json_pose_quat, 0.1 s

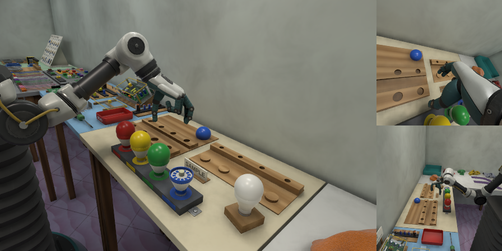R 494 -347 123, -1 0 -100, 79 -62 -1, 78, tips 15 0 125, 24 93 125, 6 94 125, -10 40 66, -21 39 59. Base. Camera 96 -854 372, 63 67 -39, 74 -67 4
{"arm": {"position": [0.494, -0.347, 0.123], "rotation": [0.004, -0.899, -0.437, 0.003], "gripper": 0.078, "thumb": [0.015, 0.000, 0.125], "index": [0.024, 0.093, 0.125], "middle": [0.006, 0.094, 0.125], "ring": [-0.010, 0.040, 0.066], "little": [-0.021, 0.039, 0.059]}, "base": [0.000, 0.000, 0.000]}

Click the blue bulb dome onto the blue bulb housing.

{"arm": {"position": [0.552, -0.343, 0.106], "rotation": [0.001, -0.892, -0.453, -0.001], "thumb": [0.015, 0.000, 0.124], "little": [-0.021, 0.039, 0.060]}}
